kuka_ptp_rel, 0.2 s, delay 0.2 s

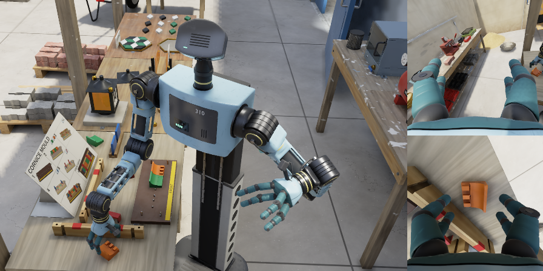R joints 4 4 -10 88 4 -91 15, 421 -197 77, 0 -1 -100, 100 -9 0, 82, tips 19 -49 131, 19 49 131, -19 49 131, -19 -49 131. L joints -18 38 65 133 -76 76 -134, 388 368 579, 82 -52 -24, -57 -75 -33, 112, tips 19 66 131, 19 -66 131, -19 -66 131, -19 66 131. Torso joints 871. Base. Camera 1069 600 1368, -68 -39 -62, -52 85 3

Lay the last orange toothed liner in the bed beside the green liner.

R: PTP_REL {A1 0.11, A2 0.01, A3 0.03, A4 -0.31, A5 0.03, A6 0.20, A7 -0.05}
R: GRIP(82.8)
